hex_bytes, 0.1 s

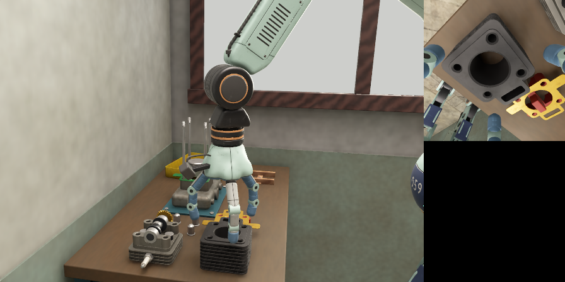R 30 323 673, 1 100 1, -15 0 99, 113, tips 0 -65 146, 56 32 147, -56 32 147. Base. Camera 411, 0 25 97, 100 -1 0

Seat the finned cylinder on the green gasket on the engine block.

7F780086B80080080033A800800800800800800800800800800800800
